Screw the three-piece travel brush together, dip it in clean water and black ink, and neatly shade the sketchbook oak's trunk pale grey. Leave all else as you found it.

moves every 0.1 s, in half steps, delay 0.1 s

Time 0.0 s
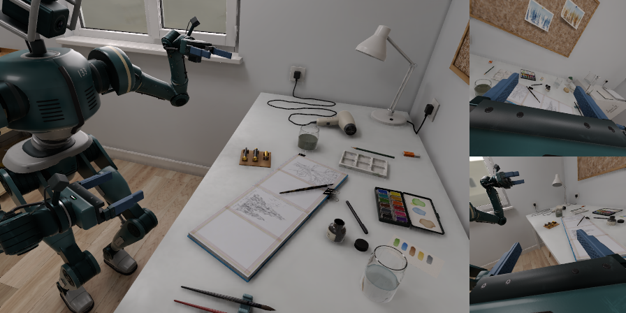C531 R440607392561507579579497439110e352641385 L490560505582507443445481419110e440621574

hold
R500496500 L500496500
R500484500e500484500 L500484500e500484500
R500470500e500468500 L500470500e498470498
R500456500e500456500 L500456500e500456500
R500448500e502454498 L500448500e505446503
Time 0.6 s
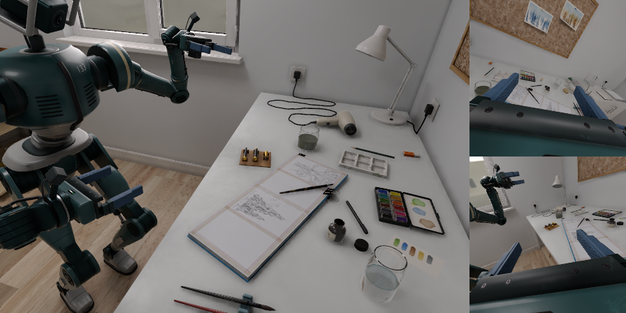C531 R440601392561507579579497439110e352635385 L490554505582507443445481419110e441615574

R500448500e502454498 L500448500e505446503
R500452500e502454498 L500450500e502450502
R500456500e500456500 L500456500e500456500
R500456500e500456500 L500456500e500458500
R500458500e500458500 L500458500e500458500
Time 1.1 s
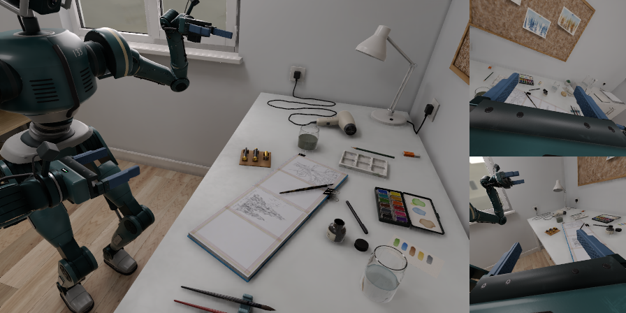C531 R440589392561507579579497439110e353623385 L490541505582507443445480419110e441602575

R500458500e500458500 L500460500e500460500
R500460500e500460500 L500460500e500460500
R500462500e498460500 L500462500e498464498
R500472500e497462505 L500472500e493474495
Re497478505 L500486500e493490495
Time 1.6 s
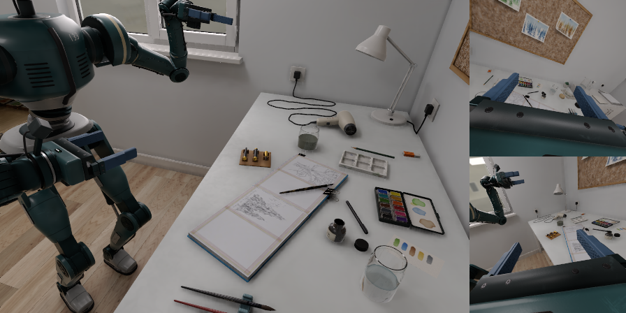C531 R440579392561507579579497439110e352613385 L490532505582507443445481419110e441592575

R500498500
hold
hold
hold
R500500502503500504460 L502508498497500507460
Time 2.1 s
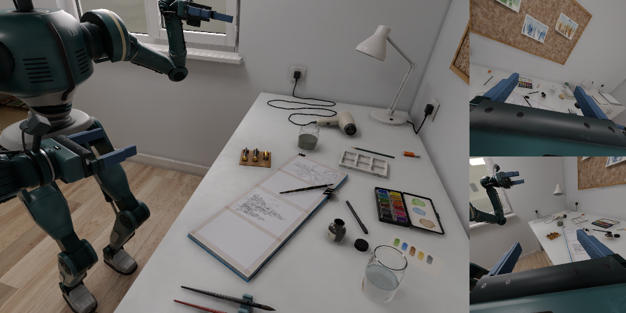C531 R440578392561507579579497439110e352612385 L490531505582507443445481419110e440592574

R505502505507500509460 L505520495492500513460
R507502509515500516460 L513538490488502526460
R512504512522500523460 L518554487482502539460
R517506516531498532460 L524576482476498554460
R519506519536498539460 L527596480474494565460
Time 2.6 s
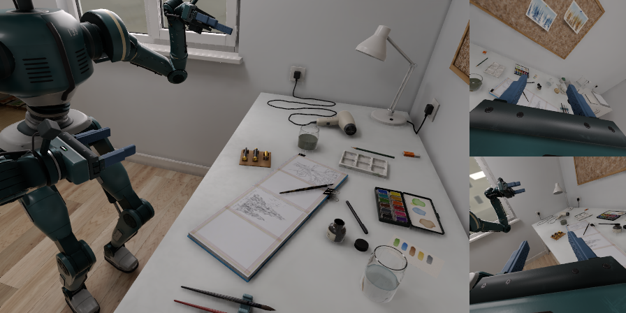C531 R442579394560505580578521440068e353612386 L494543502577522440454455424070e440595572

R522506523541498542464 L529610477473488571460
R522508525542498546500e512506514 L527616480475482573464
R522510525542498548500e513506516 L525620482479474572500
R522508525542498548500 L526622486485470569500
R522508525542498548500 L524624488490464564500
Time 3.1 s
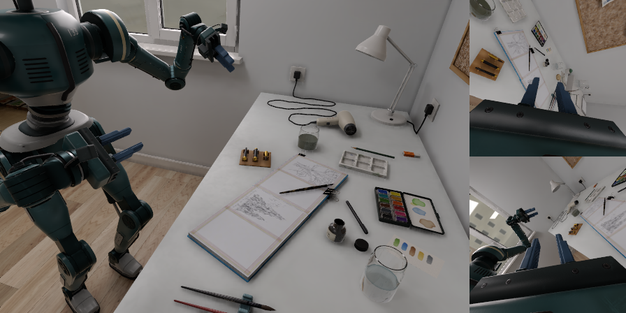C531 R448581401558499582559569459032e356613389 L501573497563555445508426434025e439600567

R522510525540498548500 L523626492493460560500
R522512523540496548500 L522626497497454555500
R522512525540496548500 L520624499500450551500
R522512525540496548500 L519624503503448544500
R522512525538496549500e514502512 L517622505506446538500e500518472
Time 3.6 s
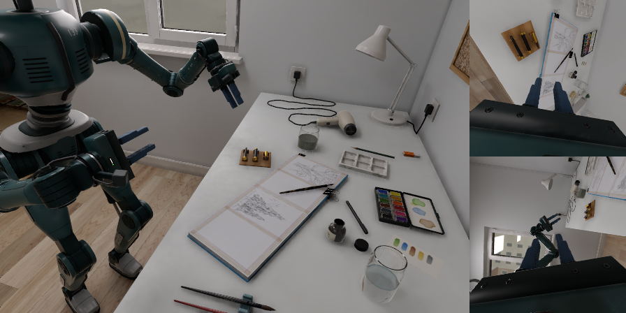C531 R454584407556495582522597492032e358613391 L507606496548581467566442452025e440606559

R522512525538494551500e514502514 L517618507509446531500e505506483
R522512525538494551500 L518610509510446525500e513492492
R522514523538496551500 L514592510509454519500e518486497
R522516523536496551500 L510570511508464515500e515490494
R522516525536494551500 L505546507506474509500e511496492
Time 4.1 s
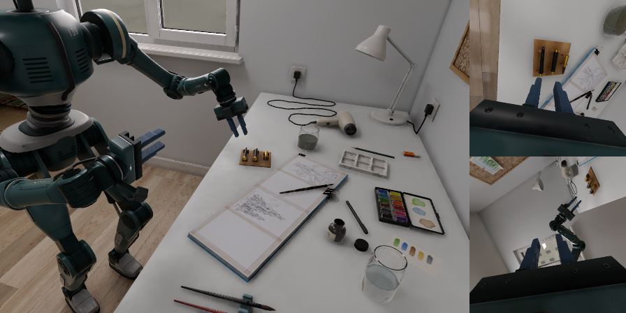C531 R459588414556492583476594525032e361614394 L511633498537592492591462483025e443605556

R522516527536494551500 L505528503503484506500e505496495
R522518525536494551500 L502512502
R522520523536494551500
R522520525536496551500
R522520525535496553500 L500500500
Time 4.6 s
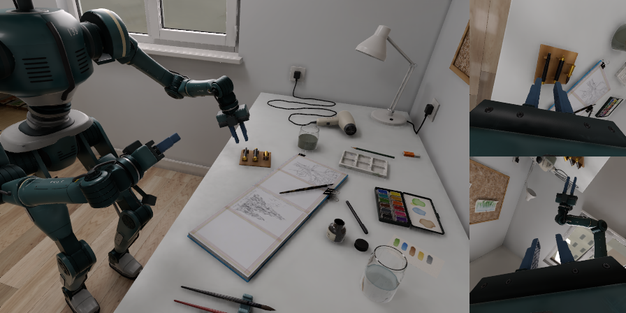C531 R465593420555491583437560549032e364613396 L511637499535593496593464489025e444605555

R520522525535494553500
R522522523534494551500
R522522525534496551500e512500514
R522522525532496552500e512502514
R520524525533496554500
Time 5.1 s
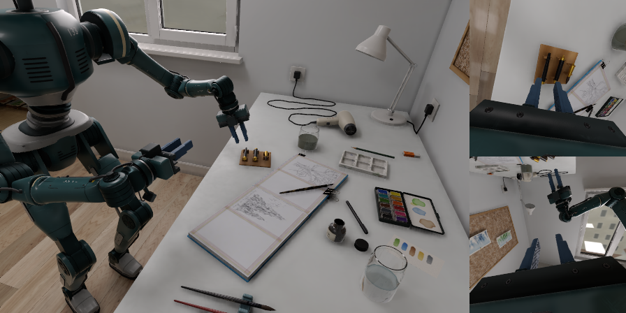C531 R471599427556492582418507556032e368613399 L511637499535593496593464489025e443605555

R520524525535496553500
R520526525534496551500
R522526525532498552500
R522526525533498554500
R522528525533498556500
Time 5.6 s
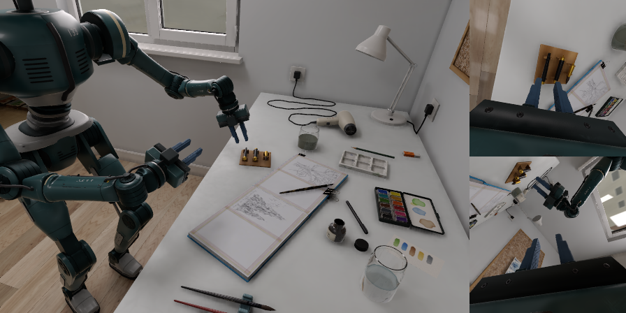C531 R476606434557494582426452548032e371612401 L511637499535593496593464489025e444605555

R522528525535498555500
R520530525533498554500
R520530525532500552500e517494518
R520526523530500550500e517494518
R517522520525500543500
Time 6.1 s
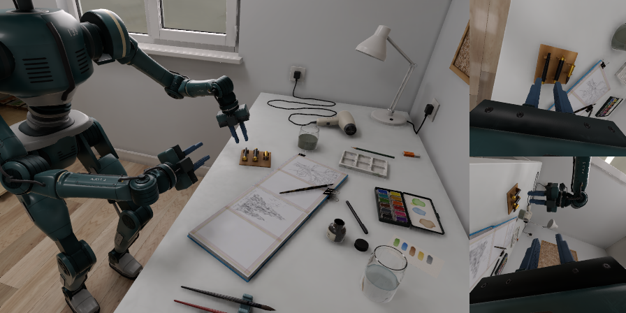C531 R482613440558498581459413527032e375610404 L511637499536593496593464489025e443605555

R515518516519500533500
R508514511514500524500
R505508507508500515500
hold
hold
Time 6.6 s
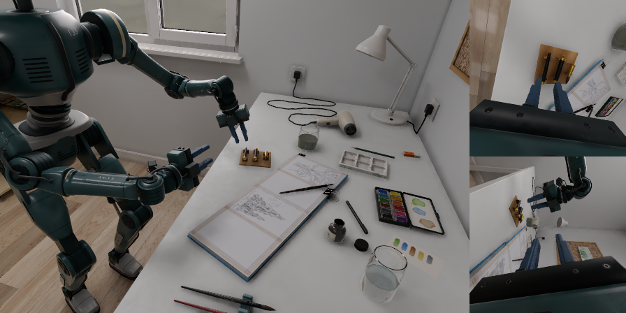C531 R484616443558500581478404516032e377609405 L511637499535593496593464489025e443605555

R500500500500500500500
hold
L500502500
L502512498
L503528493
L507546491
L511558492500502500500
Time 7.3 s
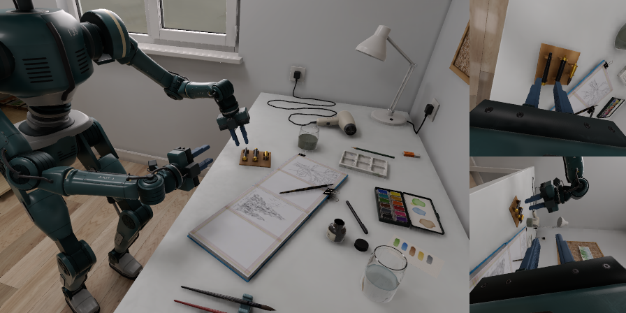C531 R484616443558500581478404516032e377609405 L512642498535593496593464489025e443606554

L513556494
L514546496
L512530496
L506518499
hold
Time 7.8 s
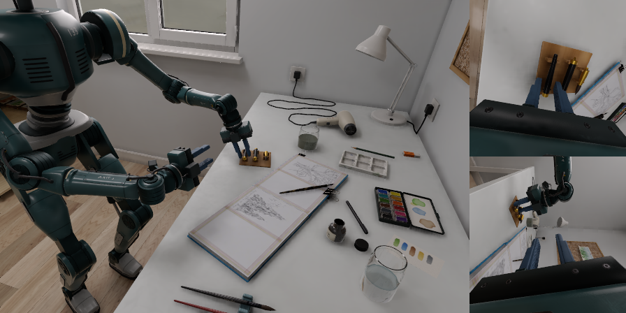C531 R484616443558500581478404516032e377609405 L515652496535593496593464488025e442608551

hold
hold
L500500500500500500475
hold
hold
hold
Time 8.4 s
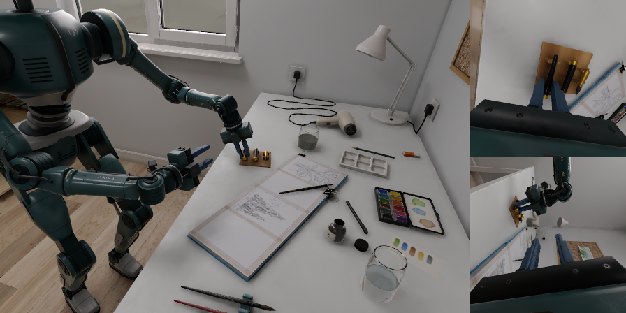C531 R484616443558500581478404516032e377609405 L515653497535593496593464488011e442608551

hold
hold
L500496500
L500490500
L500478500502506500500
L500466498506518499500
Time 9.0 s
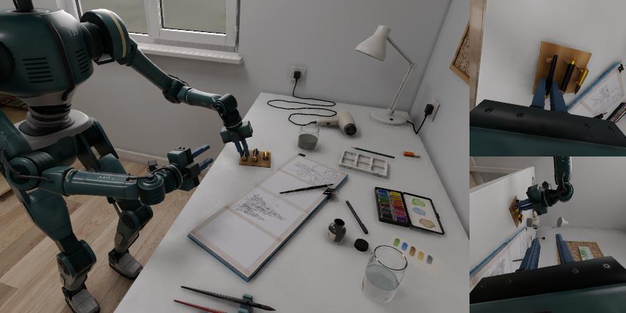C531 R484616443558500581478404516032e377609405 L515650497535593496592464487011e442608551

L499454496512534498500
L499448494516552499500
L496448490522568501500
L494450489526578498500
L493454483526582498500
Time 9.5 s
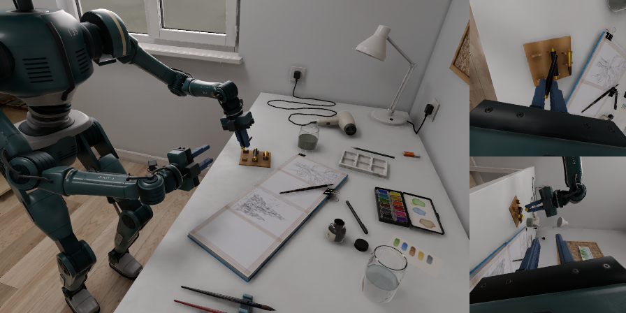C531 R484616443558500581478404516032e377609405 L514638495534594494573470439011e448599555

L491458479526584498500
L490460477526586498500
L490462473526586496500
L489466471526586496500
L487470468525586494500
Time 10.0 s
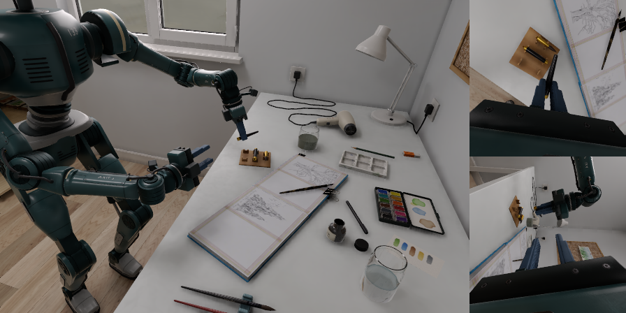C531 R484616443558500581478404516032e377609405 L511628488531595491507489401011e455591555

L485472466523586494500
L484474464523586494500
L484476464523586494500
L482480462521586495500
L482482462521586493500
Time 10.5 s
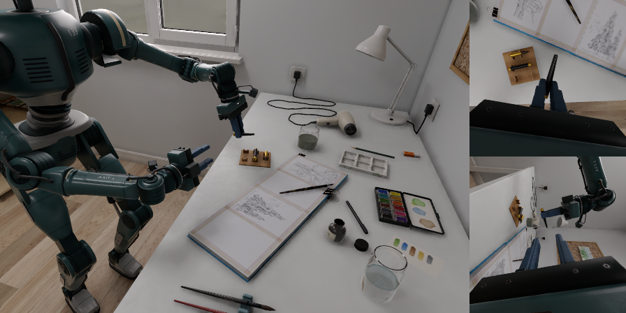C531 R484616443558500581478404516032e377609405 L507621479528595488435510425011e460585551

L482486460521586493500
L482488460521586493500
L482490462521586491500
L480492463519586491500
L478496463519586491500
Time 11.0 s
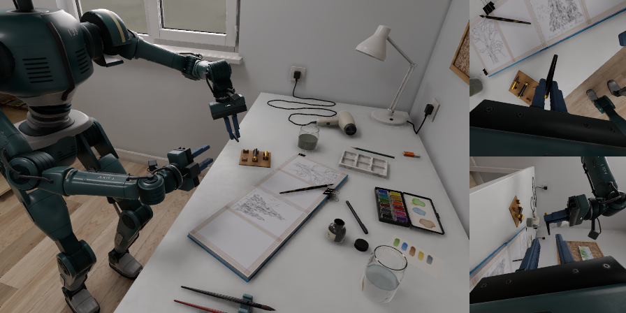C531 R484616443558500581478404516032e377609405 L502618469525596486403525496011e463581546

L478498463519582491500
L475500459515572492500
L475502459511558494500
L476504463507540495500
L482502473506522497500
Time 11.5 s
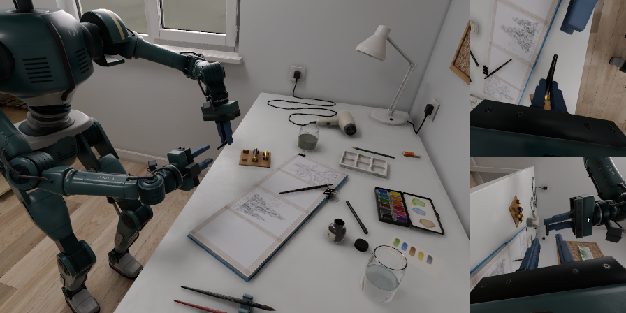C531 R484616443558500581478404516032e377609405 L496618459522596484420528553011e465580539

L489502481502510498500
L494500491
hold
hold
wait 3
R505502507
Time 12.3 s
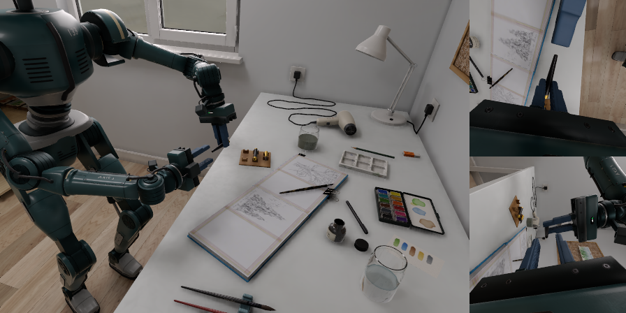C531 R484616443558500581478404516032e377609405 L494618456523596483422528556011e465580537

R511502517
R521502531
R526504536
R526502538
R523502533
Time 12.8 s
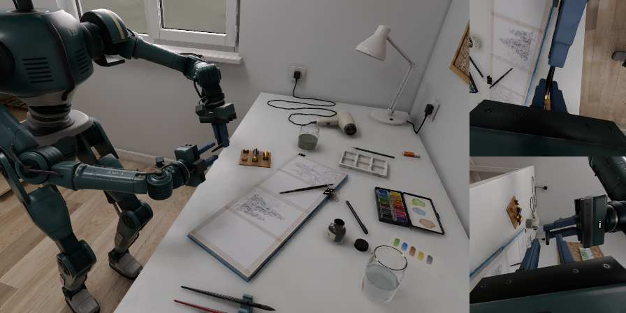C531 R489617450558500581478404516032e383606410 L494618456523596484422528556011e465580537

R518500524
R510500515
R505500507
hold
hold
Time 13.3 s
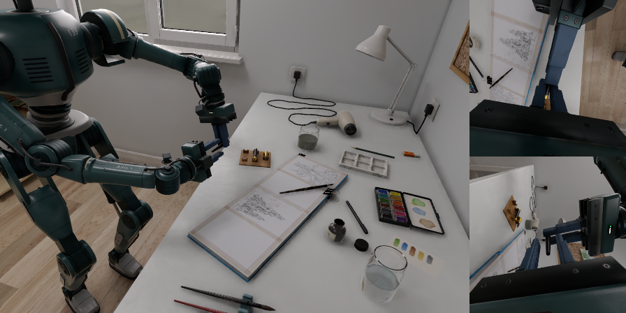C531 R492617454558500581478404516032e386604413 L494618456523596483422528556011e465580537

hold
R500500498500500500468
hold
hold
hold
hold
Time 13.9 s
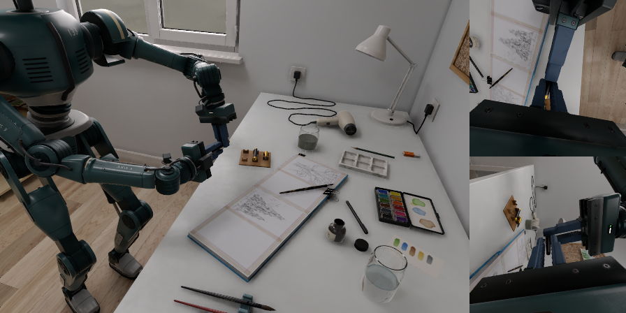C531 R492617454558500581477404516010e386604413 L494618456523596483422528556011e465580537

R500500500
hold
hold
L500500500500500500514
hold
hold
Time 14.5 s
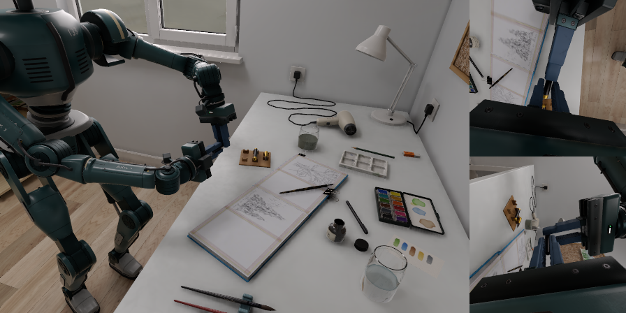C531 R492617454558500581478404516009e386604413 L494618456522596484422528556025e465580537

hold
L500496500
L498490500
L496482503500494500500
L495476507496482503500e500500500
R500500500485500482500 L496472511493468505500e498502502
